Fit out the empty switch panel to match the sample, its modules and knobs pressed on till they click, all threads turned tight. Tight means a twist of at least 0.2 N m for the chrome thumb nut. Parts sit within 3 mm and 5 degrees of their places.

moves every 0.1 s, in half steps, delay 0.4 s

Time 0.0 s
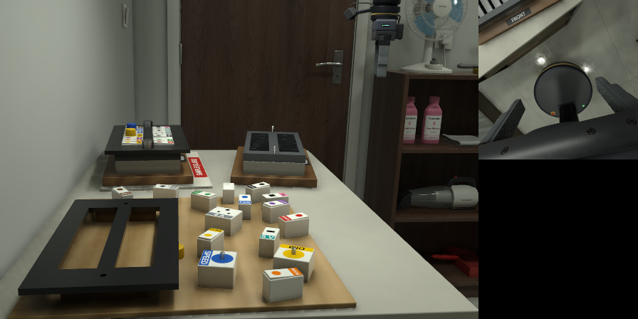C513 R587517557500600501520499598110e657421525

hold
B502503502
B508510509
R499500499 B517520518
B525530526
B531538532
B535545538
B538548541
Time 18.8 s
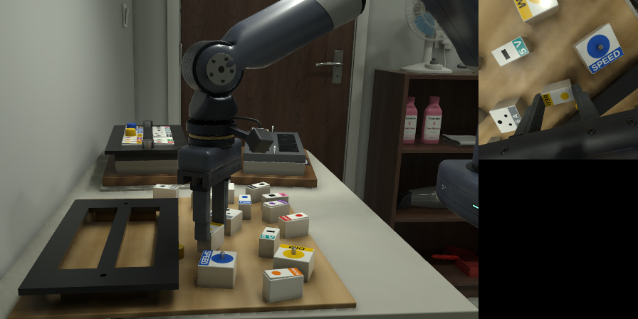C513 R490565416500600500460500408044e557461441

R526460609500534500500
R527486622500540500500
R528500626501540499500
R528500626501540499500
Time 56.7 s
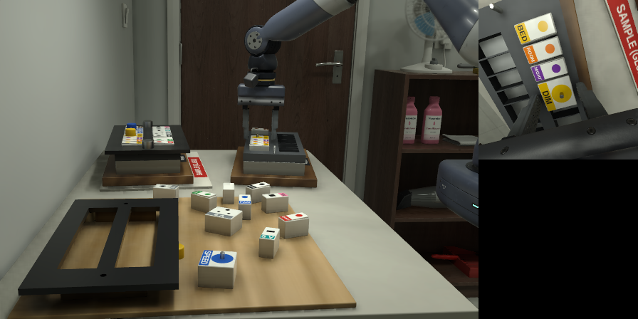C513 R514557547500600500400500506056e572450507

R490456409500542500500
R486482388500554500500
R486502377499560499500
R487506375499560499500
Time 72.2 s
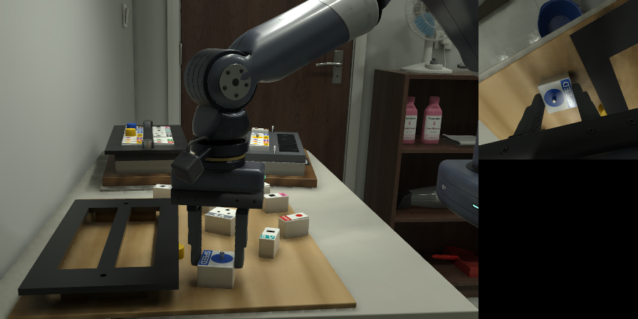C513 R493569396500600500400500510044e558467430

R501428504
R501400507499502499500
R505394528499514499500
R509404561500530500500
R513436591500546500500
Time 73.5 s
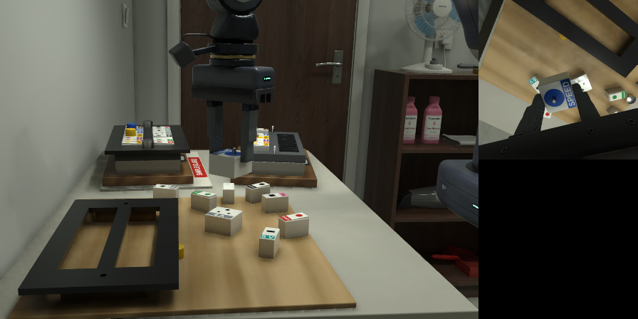C513 R497540427500600500421500562044e570443450

R517500620500562500500
R517500620503562500500
R518500622503564500500
R518500619500564500500
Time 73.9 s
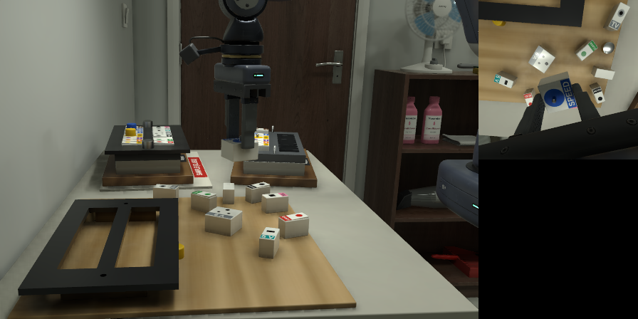C513 R501541454500600500460500592044e573438462

R517500620500564500500
R517500620501562499500
R517500620501562499500
R517500620500564500500
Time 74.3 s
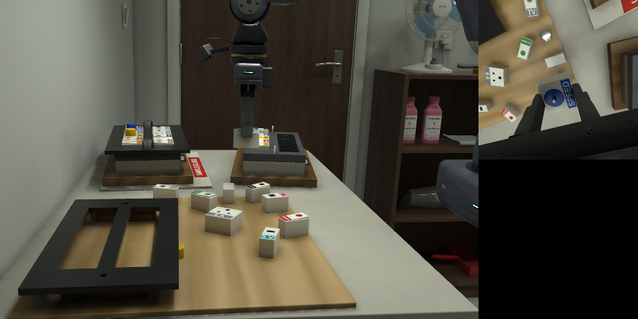C513 R504541477500600500501500600044e576437473

R517498618501562501500
R518500619503562500500
R517500620501564499500
R516500622500564500500
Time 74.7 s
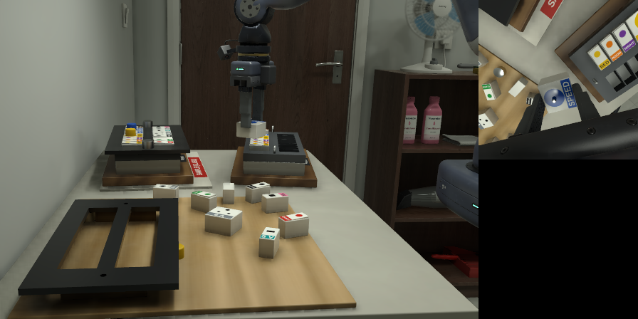C513 R507541503500600500547500588044e576438485

R517500618500562500500
R517504618500562500500
R516510610501560501500
R513520588503546500500
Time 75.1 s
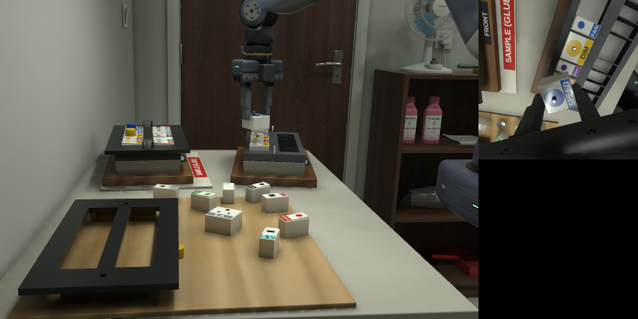C513 R511542533500600500586500550044e576442497

R508532545501524499500
R503532517500510500500
R501516501501502501500
hold
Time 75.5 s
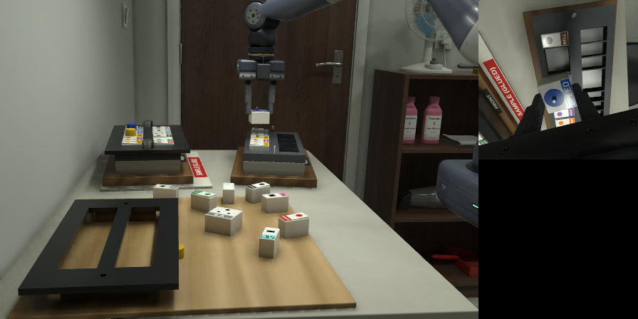C513 R515543559500600499600500505044e575450510

hold
hold
hold
hold
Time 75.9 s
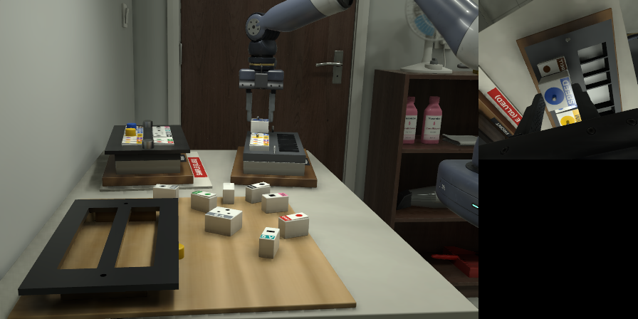C513 R515549565500600500600500494044e574454515

R500498497
R500498494
hold
R501498499
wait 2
R503502500
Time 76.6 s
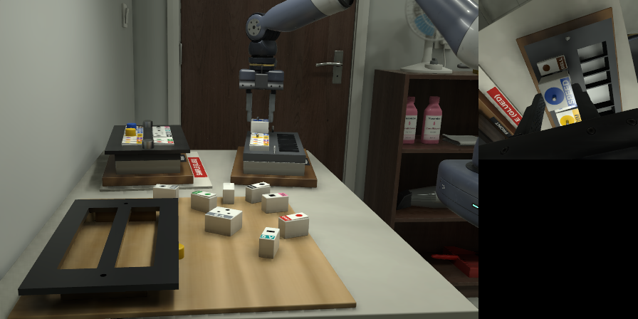C513 R515549565500600500600500494044e574454514

R503506500
R504514499
R504520499
R501522499
R500524500
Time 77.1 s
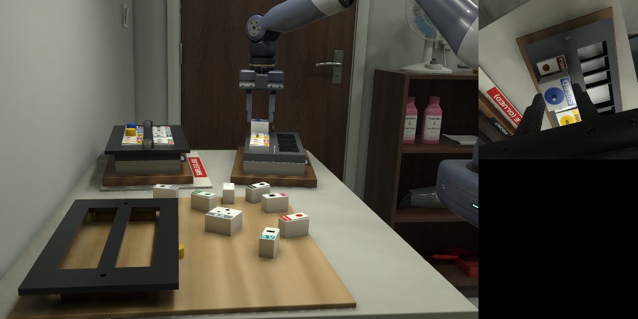C513 R515549565500600500600500494044e574454514

R501528499
R501536499
R500534500
R500540500
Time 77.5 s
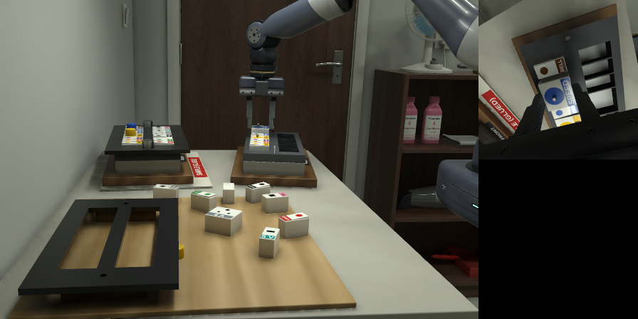C513 R516553565500600500600500494044e573456515

hold
R501526499
R501510499
R501494499
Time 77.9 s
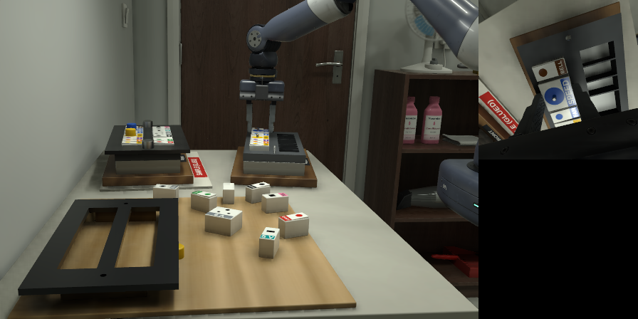C513 R516556565499600500600501494044e572457516

R501490499
hold
hold
R500488500499500499512
hold
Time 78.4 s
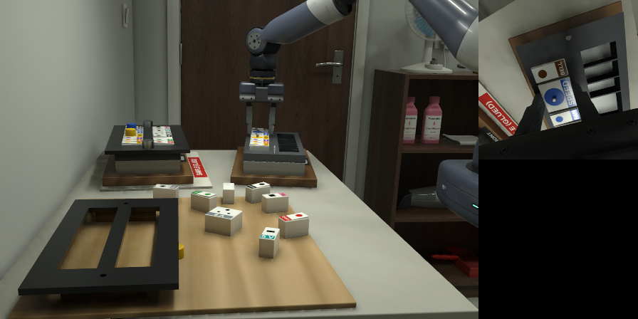C513 R516557565499600500600501494044e572457516

R503494497
hold
R503488497
R503462497
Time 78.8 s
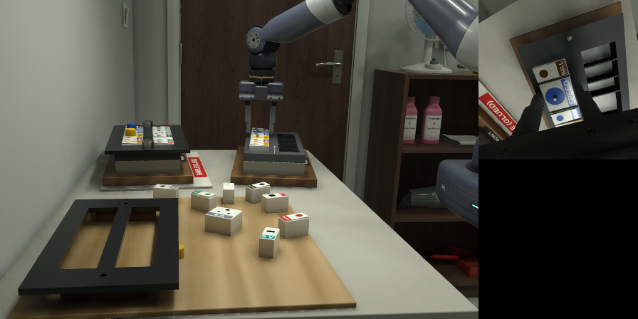C513 R515556565500600500600500494053e572457516

R503446475501498501500
R504444438501494501500
R505460405500490500500
R507482387499490499500
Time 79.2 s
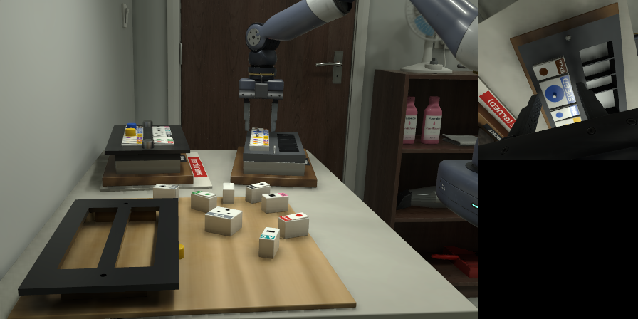C513 R516555565500600500600500494056e572456515

R508500380499488499500
R508504377500488500500
R508504377500488500500
R507504378500488500500
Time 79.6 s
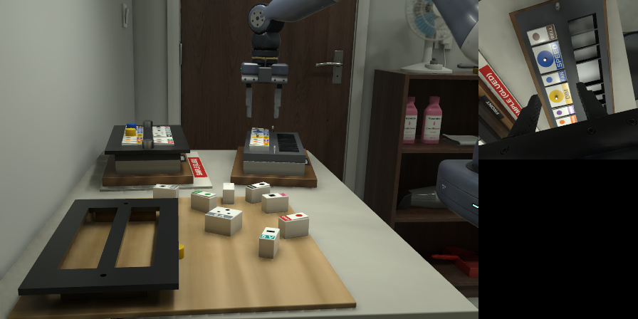C513 R516544553500600500600500498056e576446507

R507504378497486500500
R508502380497486500500
R508504380500488500500
R507504378500488500500
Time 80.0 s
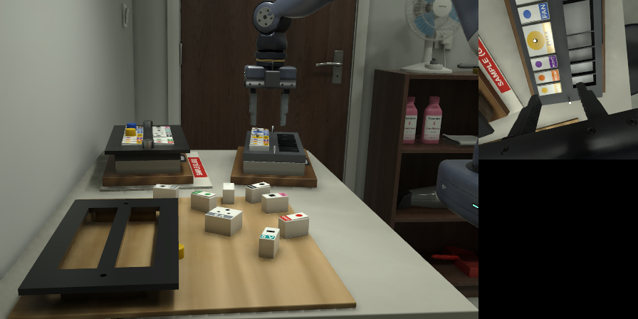C513 R518545523500600501600500509056e580438493

R506504377499488501500
R507504381497488500500
R508504380499488499500
R507504378500488500500
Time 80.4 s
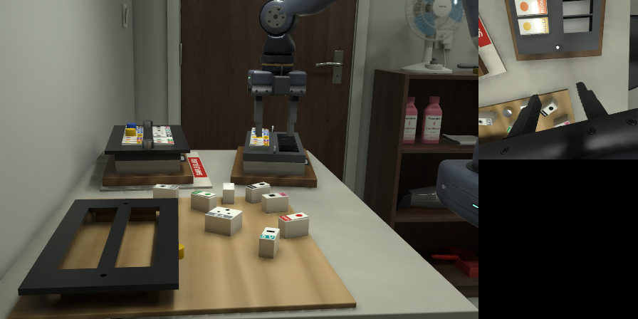C513 R519546496500600501598500518056e582433481

R506502377500486500500
R506502377497486500500
R507510384497488500500
R507522393499490501500
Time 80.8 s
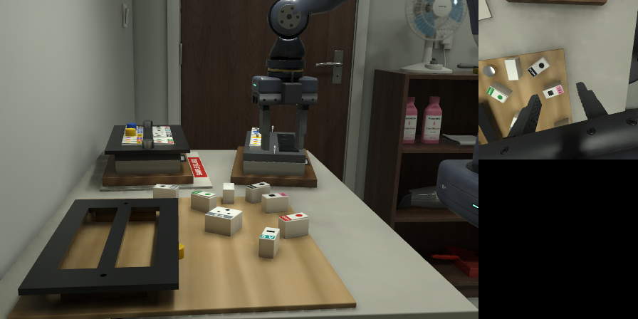C513 R520547473500600500596500526056e584431470

R504536418500492500500
R502544459
R500536489497498500500
R500516500
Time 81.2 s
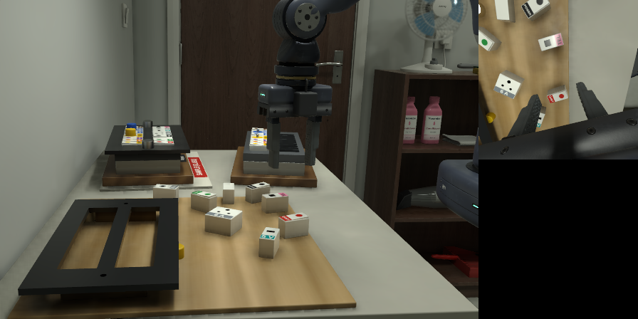C513 R522549443500600500593500537056e583432459

hold
hold
hold
hold
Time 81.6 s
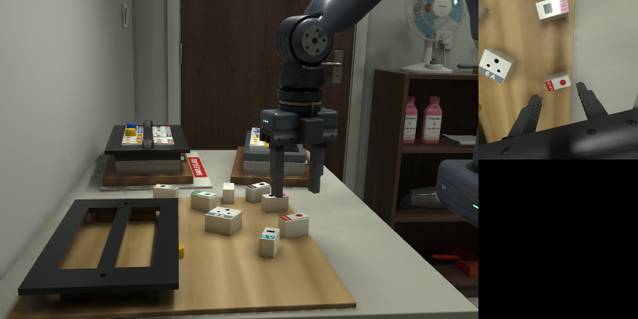C513 R522557435500600500592500540056e579436452

R501500504
hold
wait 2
R501514501
R501530501500498500500
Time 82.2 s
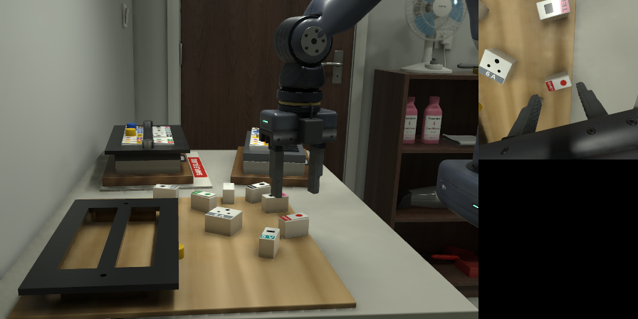C513 R522557435500600500592500540056e578436452

R501540501
R501542501
R503536503
R501526501
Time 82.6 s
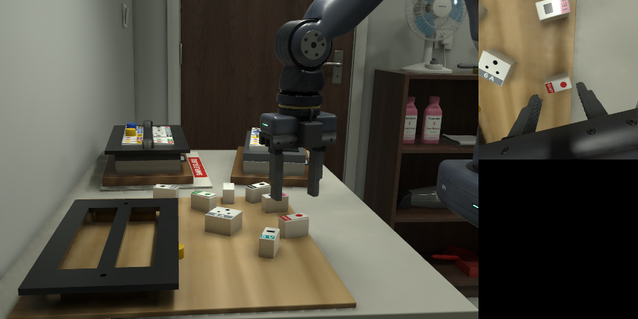C513 R522559435500600500592500540056e578437452

R501512501
R501502501
hold
hold
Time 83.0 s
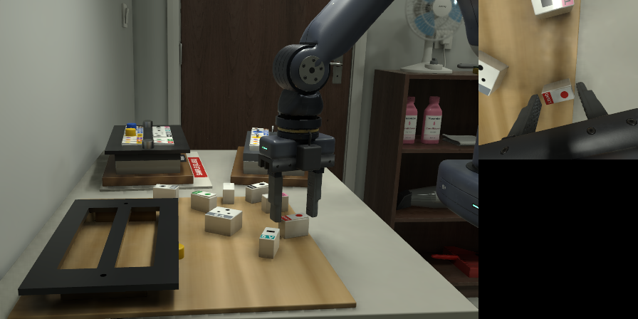C513 R522567435500600500591500540056e573441451

R501500501500498500477
hold
R501498501500500500500
hold
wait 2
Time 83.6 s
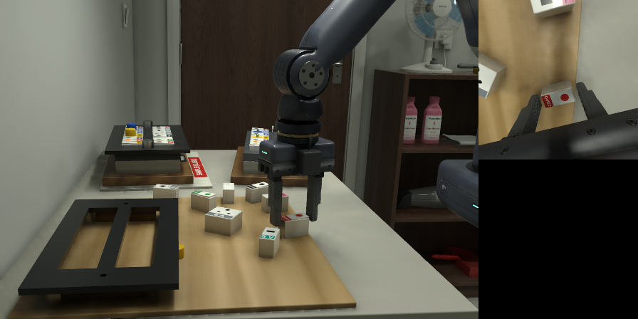C513 R522569435500600500591500541055e571442450

R501484501
R501460501
R503426503500498500500
R503398506500496500500
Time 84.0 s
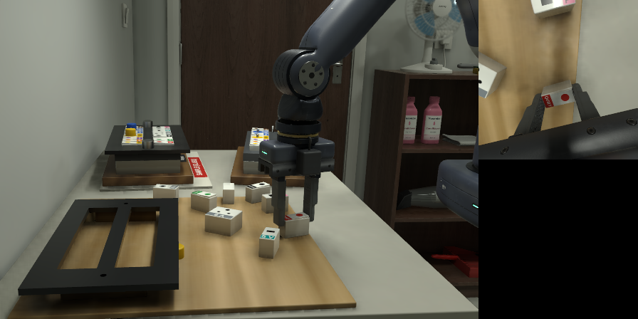C513 R522569435500600500591500541044e571442450

R504392524500480500500
R506408552500456500500
R506440575500438500500
R509474586500428500500
